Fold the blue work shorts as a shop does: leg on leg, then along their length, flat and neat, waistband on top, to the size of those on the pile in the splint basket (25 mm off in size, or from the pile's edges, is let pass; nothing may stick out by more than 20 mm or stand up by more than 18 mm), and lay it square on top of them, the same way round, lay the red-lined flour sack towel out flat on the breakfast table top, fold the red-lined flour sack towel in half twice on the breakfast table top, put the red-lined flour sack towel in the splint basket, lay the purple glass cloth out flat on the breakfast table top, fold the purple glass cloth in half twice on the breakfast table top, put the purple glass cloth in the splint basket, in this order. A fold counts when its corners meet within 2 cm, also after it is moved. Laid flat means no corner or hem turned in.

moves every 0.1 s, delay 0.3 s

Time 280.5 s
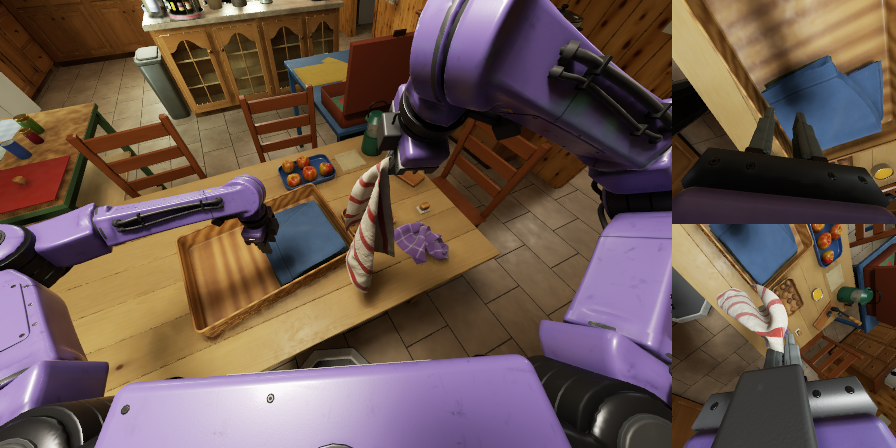C555 R522563327497591542494458590006e600548300 L449642331500600500510500600028e383570283

hold
hold
hold
hold
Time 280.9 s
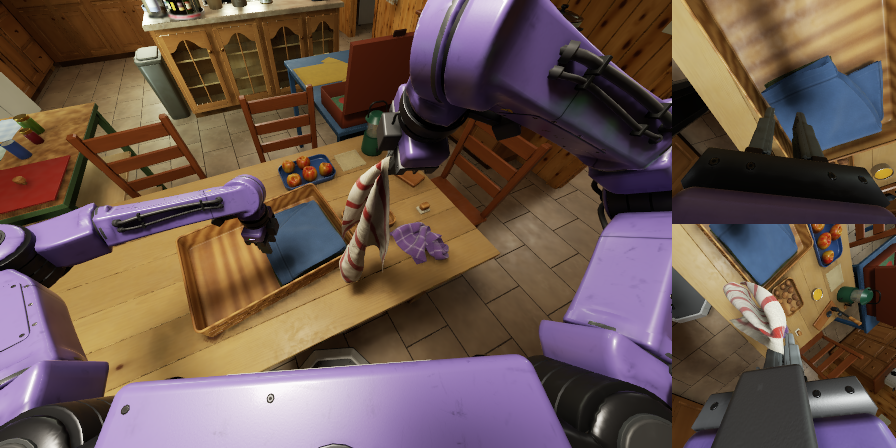C555 R522563327497591542494458590006e600548300 L449642331500600500510500600028e383570283

hold
hold
hold
hold
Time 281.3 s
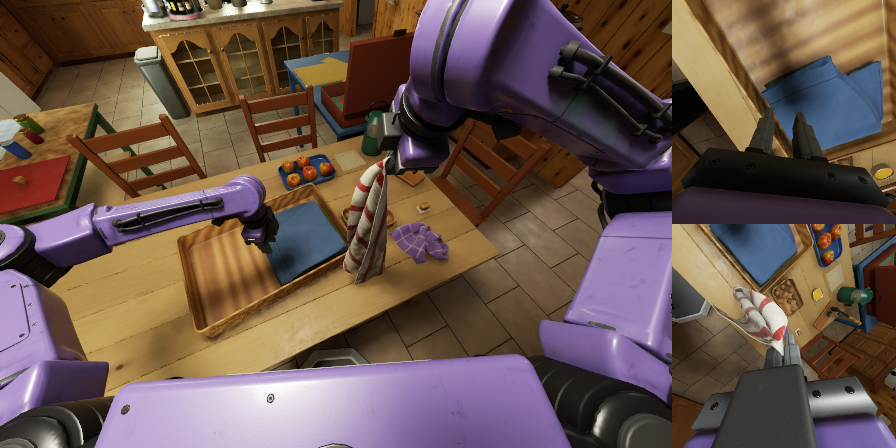C555 R522563327497591542494458590006e600548300 L449642331500600500510500600028e383570283

hold
hold
hold
hold
